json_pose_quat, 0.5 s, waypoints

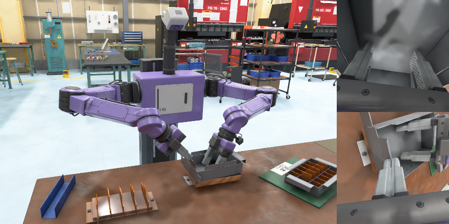R 499 -97 113, 0 69 -72, -1 72 69, 0. L 498 6 48, 1 -44 -90, 100 1 0, 62. Base. Camera 1256 -463 560, -88 34 -32, 35 94 2
{"right": {"position": [0.499, -0.097, 0.113], "rotation": [0.003, -0.004, 0.929, 0.371], "gripper": 0.000}, "left": {"position": [0.498, 0.006, 0.048], "rotation": [0.160, 0.687, 0.691, -0.157], "gripper": 0.062}, "base": [0.000, 0.000, 0.000]}

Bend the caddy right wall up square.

{"right": {"position": [0.502, -0.107, 0.102], "rotation": [0.000, -0.002, 0.842, 0.539]}, "left": {"position": [0.498, 0.006, 0.032], "rotation": [0.156, 0.689, 0.691, -0.152], "gripper": 0.063}}
